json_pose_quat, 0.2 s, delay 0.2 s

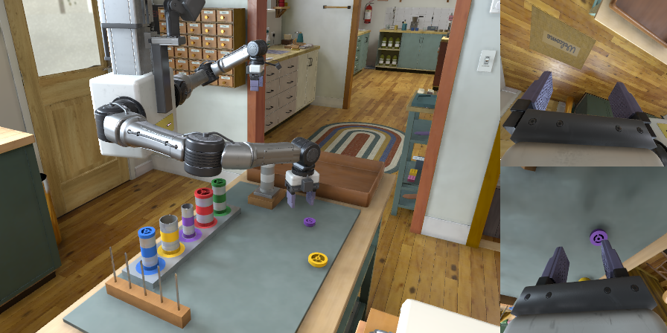R 629 -172 918, -1 1 -100, 87 49 0, 55. L 345 517 1135, 0 0 -100, 0 -100 0, 94. Base. Camera 698 -1266 1513, -19 90 -40, 98 21 0
{"right": {"position": [0.629, -0.172, 0.918], "rotation": [0.007, -0.505, -0.863, -0.001], "gripper": 0.055}, "left": {"position": [0.345, 0.517, 1.135], "rotation": [0.000, -1.000, 0.000, 0.000], "gripper": 0.094}, "base": [0.000, 0.000, 0.000]}

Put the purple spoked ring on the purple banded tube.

{"right": {"position": [0.662, -0.171, 0.881], "rotation": [0.001, -0.508, -0.862, 0.000]}}
